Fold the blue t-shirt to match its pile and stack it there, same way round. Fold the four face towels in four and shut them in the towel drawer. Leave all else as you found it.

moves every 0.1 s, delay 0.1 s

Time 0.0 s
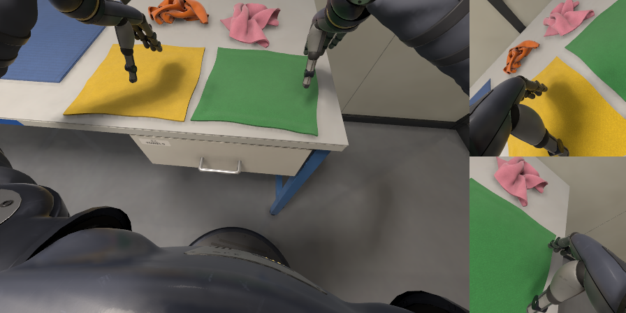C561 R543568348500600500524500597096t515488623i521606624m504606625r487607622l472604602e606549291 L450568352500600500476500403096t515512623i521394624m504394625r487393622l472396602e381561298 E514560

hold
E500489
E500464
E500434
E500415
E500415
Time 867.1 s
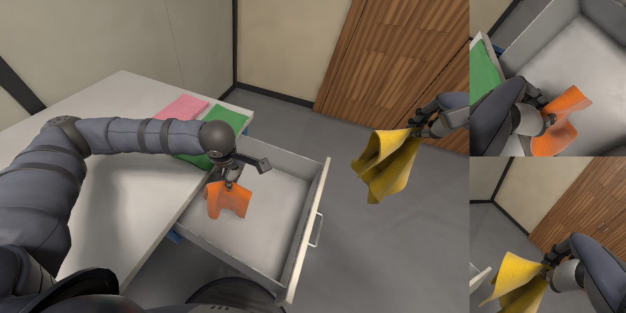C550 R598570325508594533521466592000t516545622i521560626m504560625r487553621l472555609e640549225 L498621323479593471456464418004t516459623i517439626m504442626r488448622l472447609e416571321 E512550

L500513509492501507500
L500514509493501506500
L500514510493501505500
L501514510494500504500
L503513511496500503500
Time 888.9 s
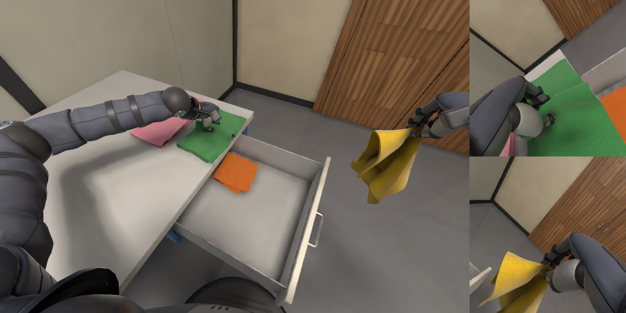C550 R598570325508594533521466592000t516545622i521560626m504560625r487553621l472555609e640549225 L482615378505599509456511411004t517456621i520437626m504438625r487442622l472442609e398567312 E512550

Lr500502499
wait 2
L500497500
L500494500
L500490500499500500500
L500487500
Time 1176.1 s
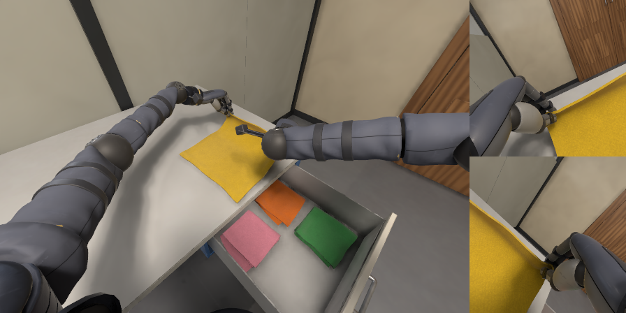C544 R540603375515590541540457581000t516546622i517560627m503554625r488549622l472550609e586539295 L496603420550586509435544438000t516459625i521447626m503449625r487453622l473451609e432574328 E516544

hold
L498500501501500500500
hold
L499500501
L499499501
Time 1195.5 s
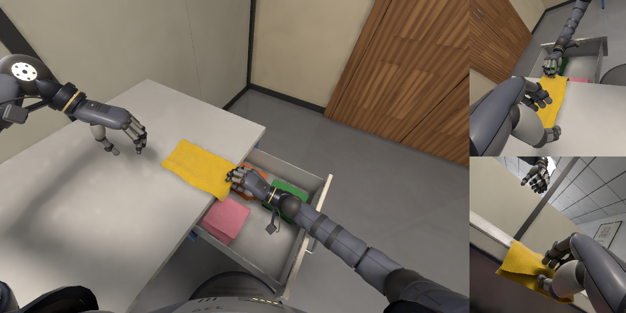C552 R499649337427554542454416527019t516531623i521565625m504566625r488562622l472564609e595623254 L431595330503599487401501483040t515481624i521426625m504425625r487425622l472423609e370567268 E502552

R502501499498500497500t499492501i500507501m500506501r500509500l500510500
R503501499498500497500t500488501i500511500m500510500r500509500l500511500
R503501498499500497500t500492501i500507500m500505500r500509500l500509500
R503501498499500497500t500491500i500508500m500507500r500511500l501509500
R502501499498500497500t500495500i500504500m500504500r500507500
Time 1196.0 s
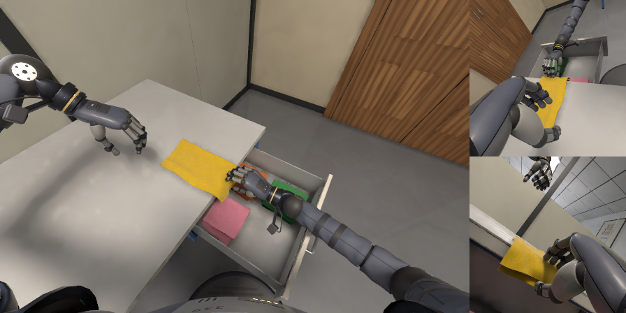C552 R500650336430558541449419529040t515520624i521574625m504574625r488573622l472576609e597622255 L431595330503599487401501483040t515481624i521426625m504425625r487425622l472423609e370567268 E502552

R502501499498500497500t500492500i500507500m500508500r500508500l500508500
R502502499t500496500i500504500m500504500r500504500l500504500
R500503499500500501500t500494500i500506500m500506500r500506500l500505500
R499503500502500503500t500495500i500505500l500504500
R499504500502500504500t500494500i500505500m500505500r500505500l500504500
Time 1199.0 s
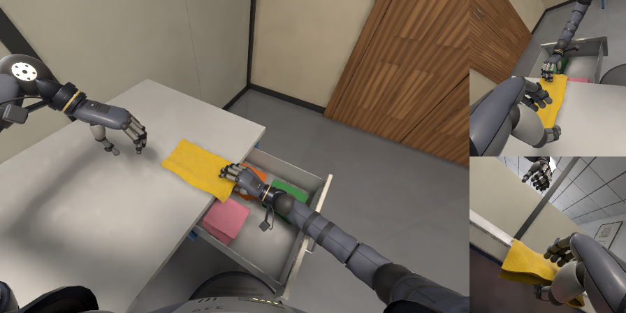C552 R494651339427553542454415526046t515517624i521577625m504579625r488577622l472579609e590625257 L431595330503599487401501483040t515481624i521426625m504425625r487425622l472423609e370567268 E502552

R502497498t500504500i500495500m500495500r500496500l500496500
R502497498m500495500
Rt500508498i500496499m500498499r500495500l500495500
Rt500501500i500499500m500498500r500500499l500499500
Rt500503500i500498500r500495500l500495500
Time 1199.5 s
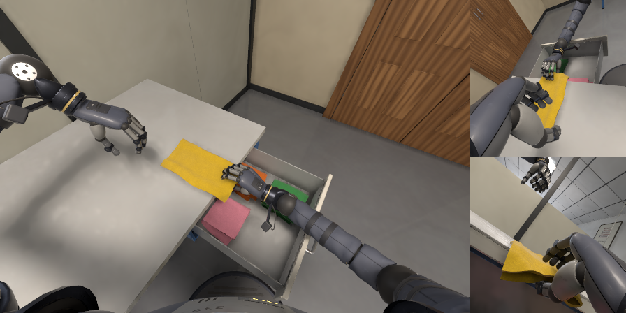C552 R495649338427553542454415526032t515524624i521570625m504572625r488570622l472572609e592624256 L431595330503599487401501483040t515481624i521426625m504425625r487425622l472423609e370567268 E502552

Rt500498501i500501501r500502500l500502500
hold
Rt500498500
hold
Rt500502500i500497500m500498500r500498500l500498500
Rt500504500m500499500r500493500l500493500
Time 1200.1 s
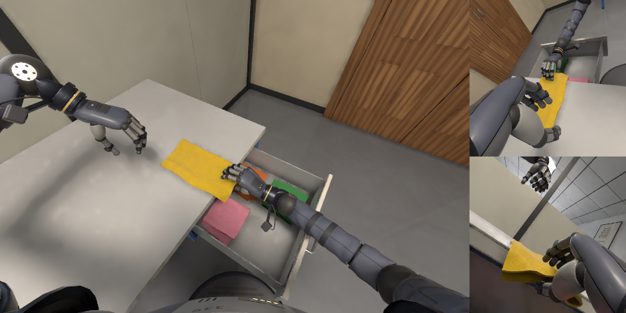C552 R495649338427553542454415526034t515522624i521571626m504571625r488572622l472574609e592624256 L431595330503599487401501483040t515481624i521426625m504425625r487425622l472423609e370567268 E502552

R502499499499500500500t500501500r500496500l500497500
R503498499t500503499i500496499m500499499r500494500l500494500
R502498499500500499500t501515497i500490498m500495499r500496500
R502498498t502526492i500485496m500492498
R502497498t503528489i500485495m500491498r500498500l501498500
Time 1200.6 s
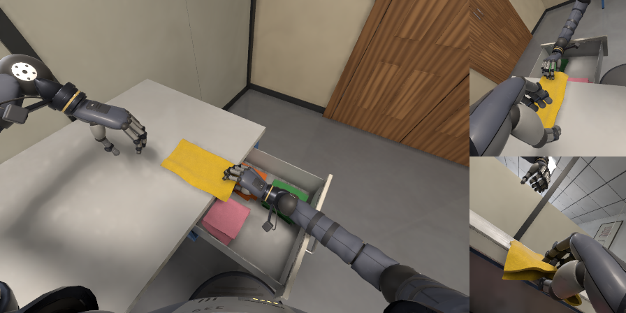C552 R496649338427554542453416527016t516534623i521562625m504567624r488564622l472566609e593623256 L431595330503599487401501483040t515481624i521426625m504425625r487425622l472423609e370567268 E502552

R502498499t502520491i500487495m500492498r500496500l500496500
R502500499r500496500l500496500
R502500499t502517492i499486495m501495498r500496500l500496500
R502500499t502518492i498485495m501494498r500497500l500497500
hold
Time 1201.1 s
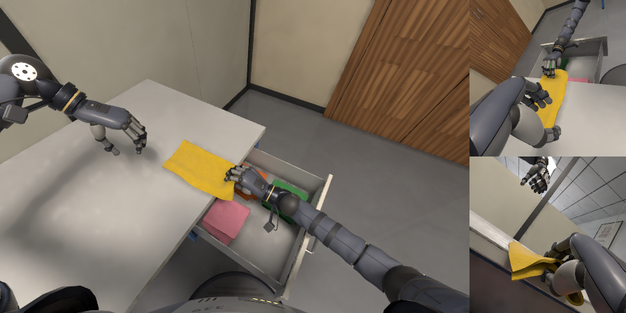C552 R497648337427554542453416527003t517543620i521560624m504561623r488559622l472561609e595623256 L431596330503599487401501483040t515481624i521426625m504425625r487425622l472423609e370567268 E502552

R501500499i499483494m500493498r500498500l500498500
R502500499t502519491r500497499
R502500499i500483494m500493498l500498500
Rt502520491i499483494m500493498
R500499500i499482494r500498500l500498500
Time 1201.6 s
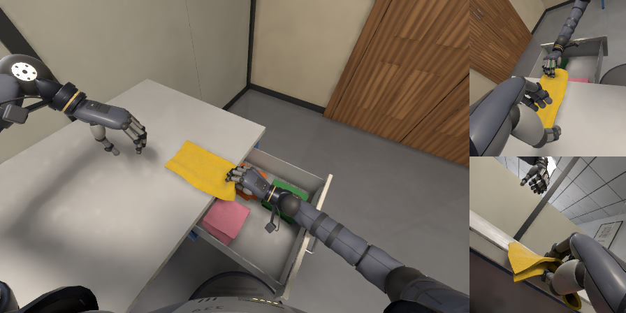C552 R498648337427554542453416527001t516543621i521559625m504560624r488556621l472558609e595623255 L431595330503599487401501483040t515481624i521426625m504425625r487425622l472423609e370567268 E502552

Rt502521490i499482493m500492497
Rt503522489i500481492r500497500l501498500
Rm501492497
Rm501492497
hold
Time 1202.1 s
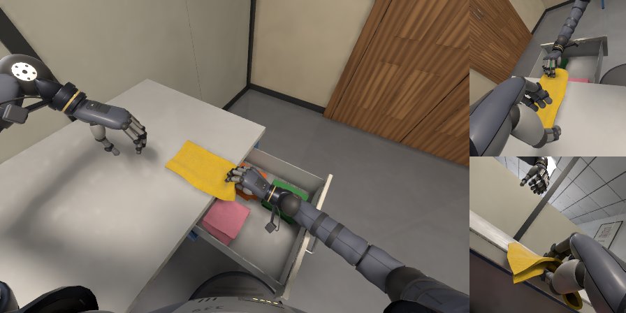C552 R498648337427554542453416527001t517543621i523558626m504559625r487553622l473555609e595623255 L431595330503599487401501483040t515481624i521426625m504425625r487425622l472423609e370567268 E502552

hold
R500497500499500499500m500492497l500499500
R499494500498500498500
R499491500498500497500t502523489
R500487500498500496500i497481492m501492496r500499500
R499484500498500495500
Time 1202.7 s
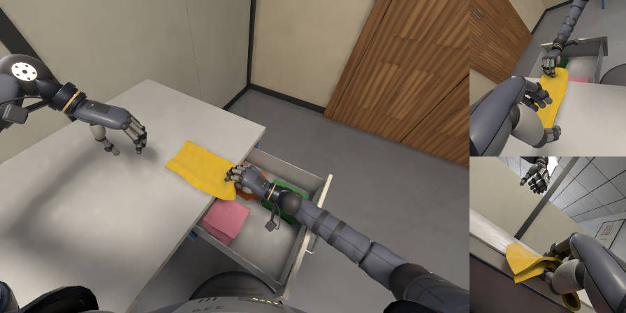C552 R498645337429557541451418529001t517543621i523558626m504558625r487553622l473554609e598621257 L431595330503599487401501483040t515481624i521426625m504425625r487425622l472423609e370567268 E502552

R499481500497500495500m500491496r500499500
R498477499496500494500
R498474499496500493500i498480492
R498474500496500492500r500499500
R498474500495500492500t502524488l500499500
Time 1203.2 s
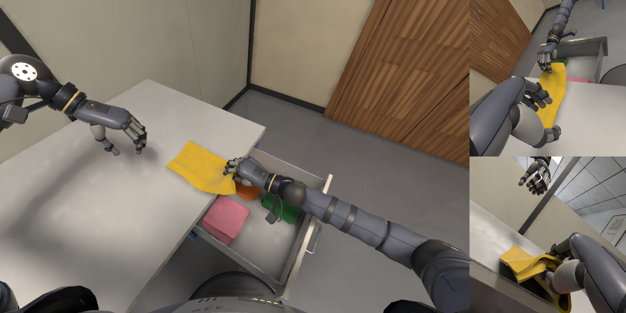C552 R497635337435567537442426533000t517543622i522559626m503558625r487552622l473554609e608609268 L431595330503599487401501483040t515481624i521426625m504425625r487425622l472423609e370567268 E502552

R498474499495500492500
R497474500495500492500m501491496
R495474501495500492500e502447536
R493475501496500492500i496480492e496447534
R492475502496500493500r500499500
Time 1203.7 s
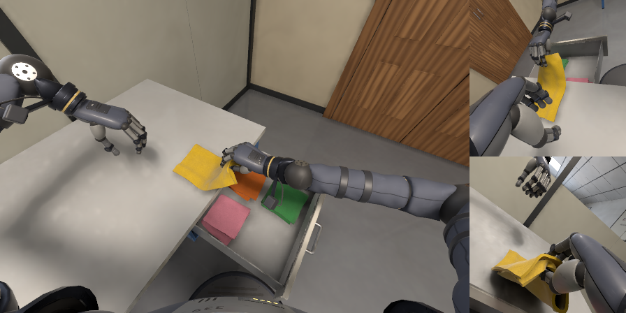C552 R496621336447579531432438540000t517543622i524558626m503558625r487552622l473553609e613583288 L431595330503599487401501483040t515481624i521426625m504425625r487425622l472423609e370567268 E502552

R492475503495500493500
R491475502495500492500t502525488m501490496l500499500
R491475502496500492500
R491475502496500492500t502526487
R492475502496500492500r500499500
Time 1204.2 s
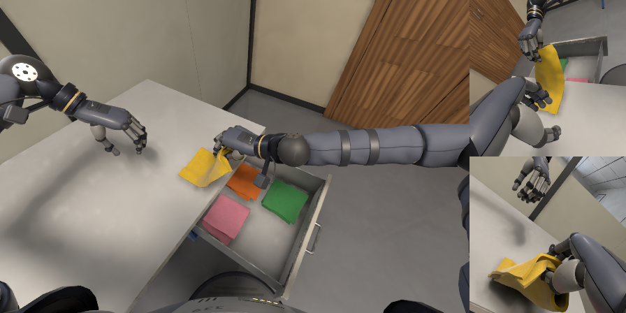C552 R492608337458588524425452545000t517542622i526556626m504557625r487551622l473552609e606557301 L431596330503599487401501483040t515481624i521426625m504425625r487425622l472423609e370567268 E502552

R493475501495501492500
R494474500495501492500
R495474499496501492500e475439496
R495474499496501493500i494481492e472438491
R495475498495501493500e467438485
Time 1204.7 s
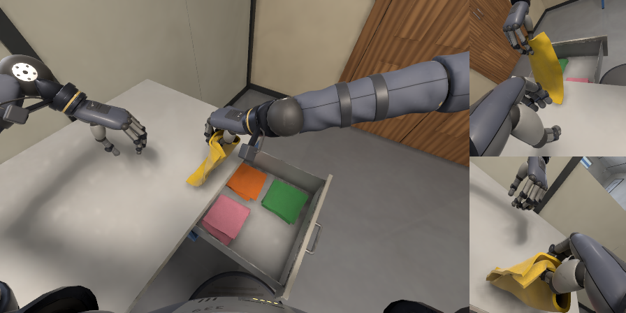C552 R489595338472595517419468549000t517542622i526556626m504557625r487550622l473552609e595526304 L431596330503599487401501483040t515481624i521426625m504425625r487425622l472423609e370567268 E502552

R496475498495501492500
R495477497495501492500i497480491
R492478497496501494500e422428451
R498482494497502494500e425444447
R507489486497501494500e454467458
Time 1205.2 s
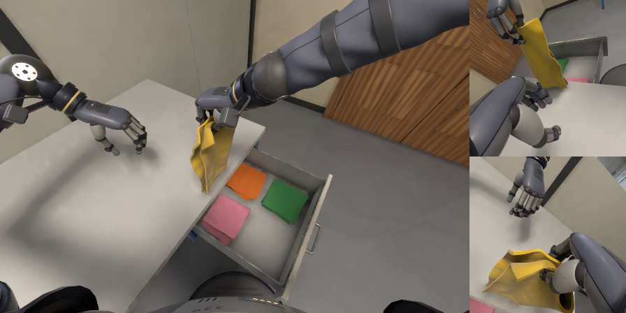C552 R486583336485598509417482553000t516542622i522557626m504557625r487550622l473552609e567490288 L431596330503599487401501483040t515481624i521426625m504425625r487425622l472423609e370567268 E502552

R513495481497500495500e485483473
R516498480498500497500e504490484
R516499481e512493488
R515499481499500499500e513494488
R514499480498500498500e512494487
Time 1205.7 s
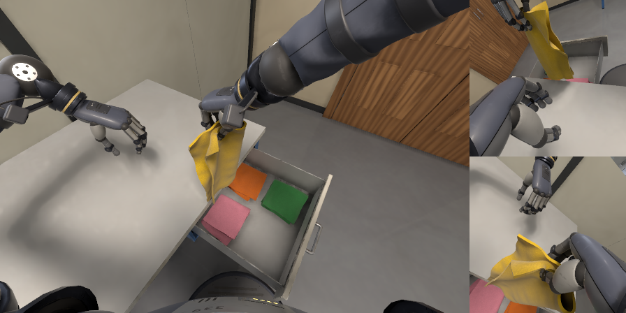C552 R492579327492600505417491554000t516542622i522557626m504557625r487550622l473552609e559479273 L431596330503599487401501483040t515481624i521426625m504425625r487425622l472423609e370567268 E502552

R516500481e512494487
R517502483499500498500
R518506484
R517509485
R517512486499500499500
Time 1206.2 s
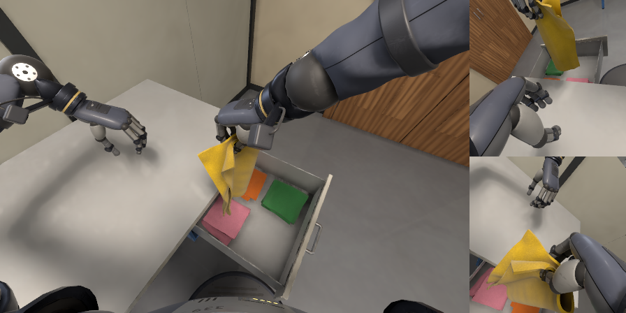C552 R502580317495600504416494555000t516542622i522557626m504557625r487550622l473552609e568477268 L431596330503599487401501483040t515481624i521426625m504425625r487425622l472423609e370567268 E502552

R516514487
R514516487499499499500
R513518489
R512519490499500499500
R510521492
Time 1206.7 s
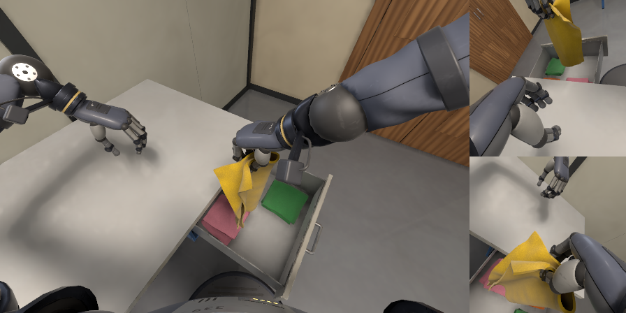C552 R510588310496600502416495554000t516542622i522557626m504557625r487550622l473552609e585485275 L431596330503599487401501483040t515481624i521426625m504425625r487425622l472423609e370567268 E502552

R507522494499500499500
R504524495499500498500
R502524496
R502524497
R503524498499500499500
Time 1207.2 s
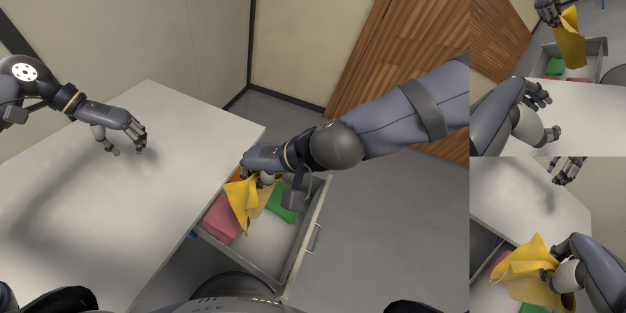C552 R514601307498600501416498554000t516542622i522556626m504557625r487550622l473552609e594499287 L431596330503599487401501483040t515481624i521426625m504425625r487425622l472423609e370567268 E502552

R503523499
R501521499
R500517499
R500514499500500499500
R500511500
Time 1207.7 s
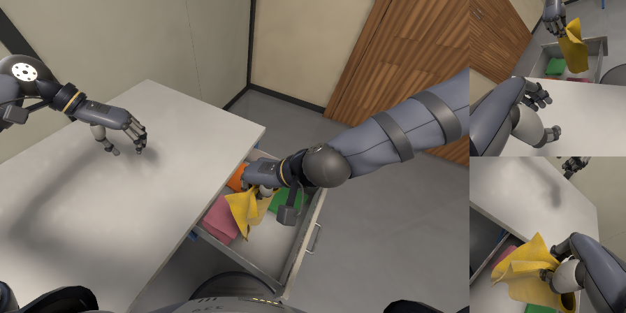C552 R514613306499600500416499554000t516542622i522556626m504557625r487550622l473552609e598514296 L431596330503599487401501483040t515481624i521426625m504425625r487425622l472423609e370567268 E502552

R500508500
R500505500
hold
hold
hold
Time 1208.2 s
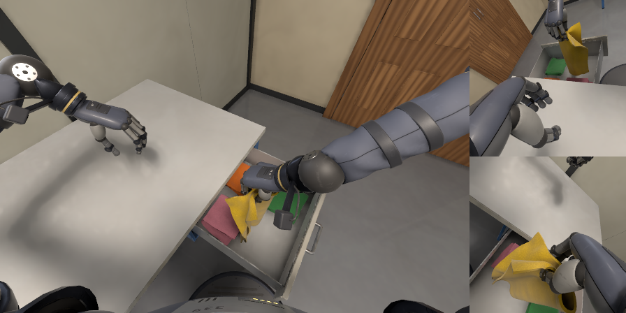C552 R514617306500600500416500554000t516542622i522556626m504557625r487550622l473552609e598518298 L431596330503599487401501483040t515481624i521426625m504425625r487425622l472423609e370567268 E502552

hold
hold
hold
hold
hold
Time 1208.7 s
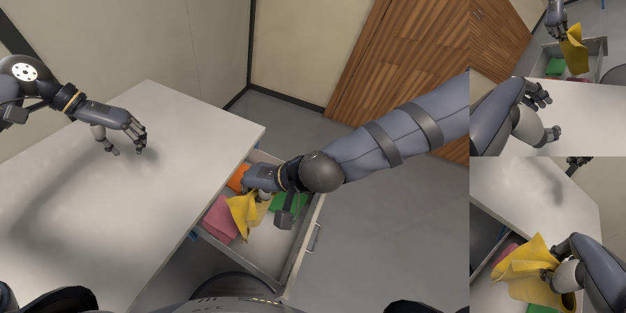C552 R514617306500600500416500554000t516542622i522556626m504557625r487550622l473552609e598518298 L431596330503599487401501483040t515481624i521426625m504425625r487425622l472423609e370567268 E502552

hold
hold
hold
hold
hold
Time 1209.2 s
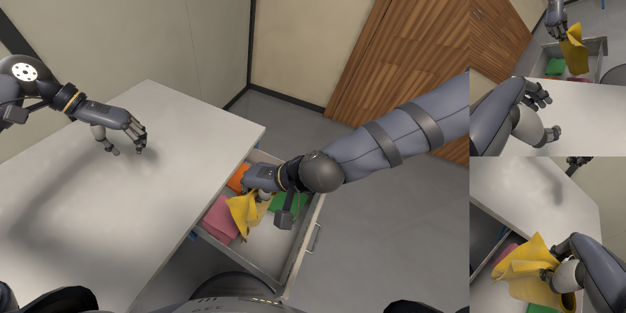C552 R514617306500600500416500554000t516542622i522556626m504557625r487550622l473552609e598518298 L431596330503599487401501483040t515481624i521426625m504425625r487425622l472423609e370567268 E502552

hold
hold
R499501501e503506501
R497503502e503510503
R496505503e501511505
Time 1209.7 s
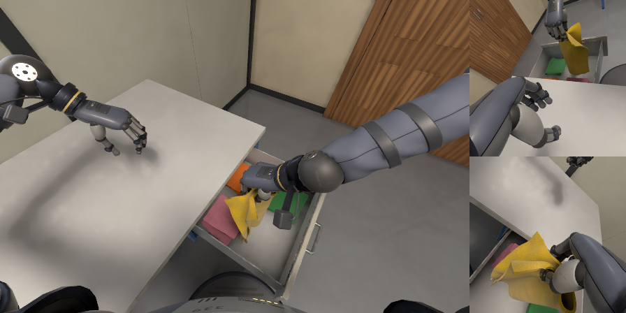C552 R514617306500600500416500554000t516542622i522556626m504557625r487550622l473552609e598519299 L431596330503599487401501483040t515481624i521426625m504425625r487425622l472423609e370567268 E502552

R494506504e499512507
R493509504
R493511504
R496513503
R499514500
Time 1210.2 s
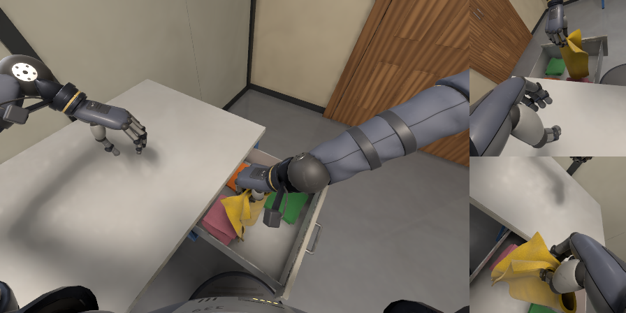C552 R511622308500600500416500554000t516542622i522556626m504557625r487550622l473552609e597526303 L431596330503599487401501483040t515481624i521426625m504425625r487425622l472423609e370567268 E502552

R502514498499500499500
R504514498499500498500e502514503
R506513497499500498500e505517501
R507512495498500498500e509519499
R508510494498500497500e511518498
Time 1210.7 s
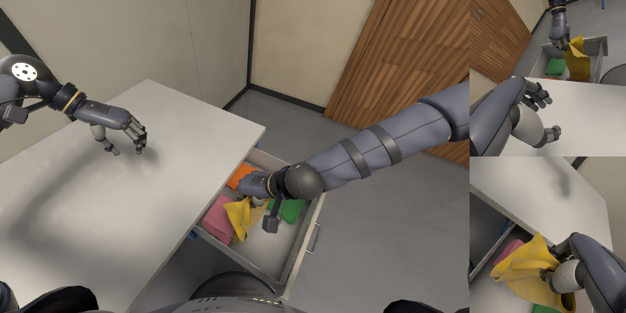C552 R513630307503600498416503554000t516542622i522556626m504557625r487550622l473552609e598534305 L431596330503599487401501483040t515481624i521426625m504425625r487425622l472423609e370567268 E502552

R510509494498500497500e511517496
R510508493498500497500e512516495
R510507493499500497500e512513495
R511507493499500498500e511514493
R511508493498500498500e509510494
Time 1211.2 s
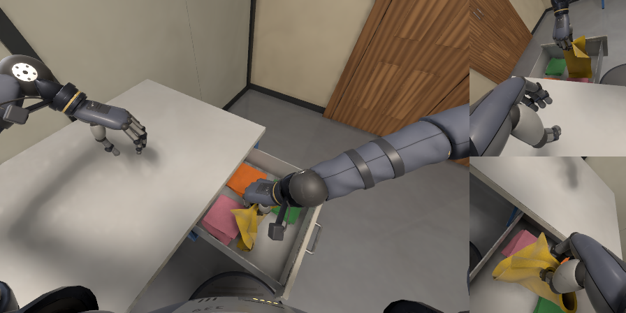C552 R518634303508600495416509554000t516542623i522556626m504557625r487550622l473552609e604544302 L431596330503599487401501483040t515481624i521426625m504425625r487425622l472423609e370567268 E502552

R510509493498500497500e509512495
R509509494498500497500l500499500e508513495
R509509494498500497500e507512495
R509510494498500497500e508513495
R509510494e508513493
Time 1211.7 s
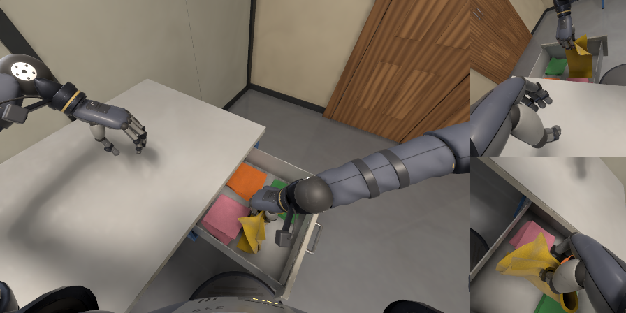C552 R524639300513599491417516554000t516542623i522556626m504557625r487550622l473551609e609550299 L431595330503599487401501483040t515481624i521426625m504425625r487425622l472423609e370566268 E502552

R509510494499500498500e506512494
R509510493499500497500
R509510494498500498500e505510494
R508511494498500498500e508514492
R509511495499500498500
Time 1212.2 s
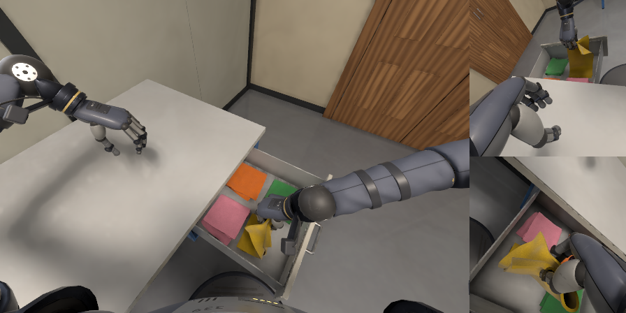C552 R529645296517598489418520553000t516542623i522556626m504557625r487550622l473551609e613557296 L431596330503599487401501483040t515481624i521426625m504425625r487425622l472423609e370567268 E502552

R509511495499500497500
R509511495498500497500
R508511494498500497500e505509495
R508511494498500497500e506514492
R508511494498500497500
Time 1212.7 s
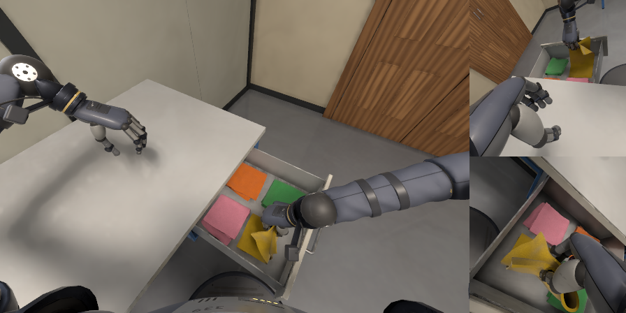C552 R534651293522597486419526553000t516542623i522556626m504557625r487550622l473551609e615562293 L431596330503599487401501483040t515481624i521426625m504425625r487425622l472423609e370567268 E502552

R508511495498500497500
R508511495498500497500
R508511495498500497500
R508511494498500497500e503509495
R507511494498500497500e504513493
